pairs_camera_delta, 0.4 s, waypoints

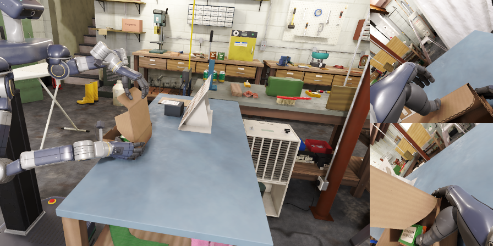R -244 83 1071, 5 -15 99, 97 25 -1, 96, tips 17 -7 123, 21 106 124, 4 106 126, -13 107 122, -28 105 102. L -210 -117 1043, 18 92 34, -97 11 21, 41, tips 15 -20 124, 21 -75 125, 4 -76 125, -12 -76 122, -27 -78 110. Base. Camera 575, 7 -92 -38

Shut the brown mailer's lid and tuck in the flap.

R: position x=-1 y=+4 z=+2 rotation rx=+0.2 ry=+0.0 rz=-0.9 thumb thumb_x=-12 thumb_y=+1 thumb_z=-1 index index_x=+0 index_y=+0 index_z=+0 middle middle_x=+0 middle_y=+0 middle_z=+0 ring ring_x=+0 ring_y=+0 ring_z=+0 little little_x=+0 little_y=+0 little_z=+0 | L: position x=-8 y=+27 z=+12 rotation rx=+1.0 ry=-2.6 rz=+6.1 grip=+1 thumb thumb_x=-1 thumb_y=+2 thumb_z=+0 index index_x=+0 index_y=+0 index_z=+0 middle middle_x=+0 middle_y=+0 middle_z=+1 ring ring_x=+0 ring_y=+0 ring_z=+0 little little_x=+0 little_y=+0 little_z=+0 | base forward=+0 left=+0 turn_left=+0.0
